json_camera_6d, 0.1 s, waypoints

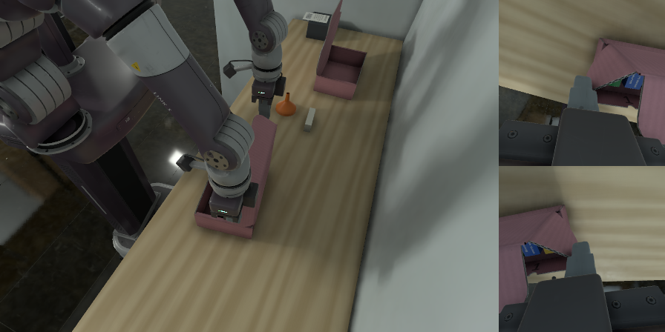R -31 102 571, 0 60 80, -24 77 -59, 0. L 41 -141 753, 1 60 80, -25 78 -58, 0. Base. Camera 714, 0 -60 -80
{"right": {"position": [-0.031, 0.102, 0.571], "rotation": [0.970, 0.192, -0.148, -0.242, 0.773, -0.587], "gripper": 0.000}, "left": {"position": [0.041, -0.141, 0.753], "rotation": [0.969, 0.194, -0.155, -0.248, 0.776, -0.580], "gripper": 0.000}, "base": [0.000, 0.000, 0.000]}

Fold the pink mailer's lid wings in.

{"right": {"position": [-0.036, 0.089, 0.583], "rotation": [0.970, 0.194, -0.150, -0.245, 0.777, -0.580], "gripper": 0.000}, "left": {"position": [0.028, -0.130, 0.747], "rotation": [0.969, 0.199, -0.148, -0.248, 0.774, -0.582], "gripper": 0.000}, "base": [0.000, 0.000, 0.000]}
